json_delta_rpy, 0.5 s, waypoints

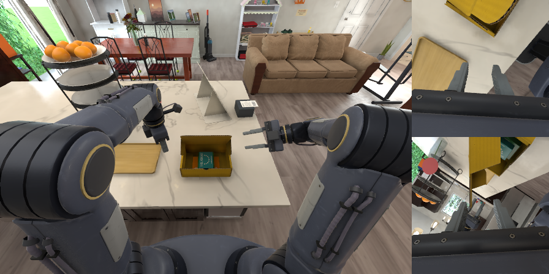R 456 -164 248, 18 89 -41, -80 -12 -60, 44. L 448 167 230, 3 -2 -100, -89 -46 -2, 40. Base. Head 0 46. Camera 53 -1 682, 70 0 -72, 0 -100 0

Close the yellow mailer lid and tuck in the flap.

{"right": {"position": {"x": 10.1, "y": 7.2, "z": 7.0}, "rotation": {"roll": 8.7, "pitch": 3.1, "yaw": -1.6}}, "left": {"position": {"x": 5.4, "y": 4.9, "z": 5.8}, "rotation": {"roll": 0.9, "pitch": 1.9, "yaw": -7.0}}, "base": {"forward": 0.0, "left": 0.1, "turn_left": 0.0}, "head": {"pan": -0.1, "tilt": 0.0}}
